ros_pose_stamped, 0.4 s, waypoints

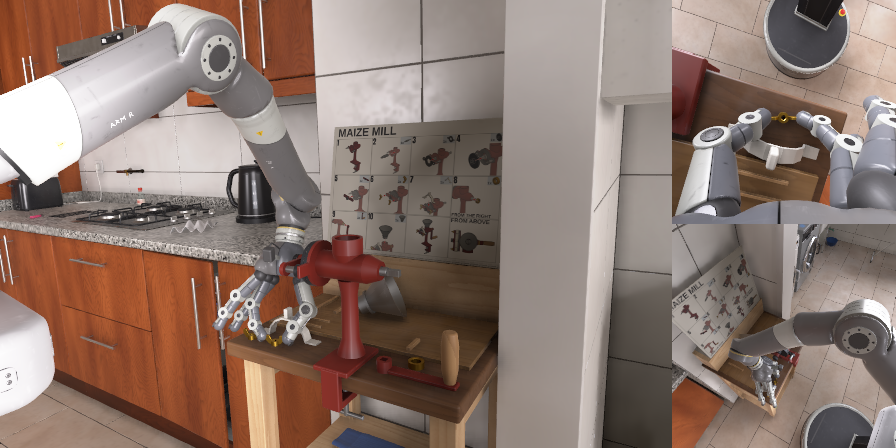R 574 47 26, -40 -13 -91, -38 93 4, 33, tips 0 -30 175, 30 108 169, 0 27 178, -30 107 170. Base. Camera 10 -628 389, 73 66 -18, 66 -75 -4
pose: {position: {x: 0.5738, y: 0.0467, z: 0.0259}, orientation: {x: 0.192, y: -0.958, z: 0.023, w: 0.212}}
gripper: {position: 0.0334}
thumb: {thumb_x: 0.0000, thumb_y: -0.0295, thumb_z: 0.1753}
index: {index_x: 0.0303, index_y: 0.1078, index_z: 0.1690}
middle: {middle_x: 0.0000, middle_y: 0.0271, middle_z: 0.1776}
ring: {ring_x: -0.0303, ring_y: 0.1069, ring_z: 0.1700}
base: {forward: 0.0000, left: 0.0000, turn_left: 0.000}

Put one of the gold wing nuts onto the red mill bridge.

pose: {position: {x: 0.5778, y: 0.0482, z: 0.0386}, orientation: {x: 0.189, y: -0.958, z: 0.026, w: 0.212}}
gripper: {position: 0.0180}
thumb: {thumb_x: 0.0000, thumb_y: -0.0199, thumb_z: 0.1723}
index: {index_x: 0.0303, index_y: 0.0952, index_z: 0.1759}
middle: {middle_x: 0.0000, middle_y: 0.0111, middle_z: 0.1725}
ring: {ring_x: -0.0303, ring_y: 0.0977, ring_z: 0.1755}
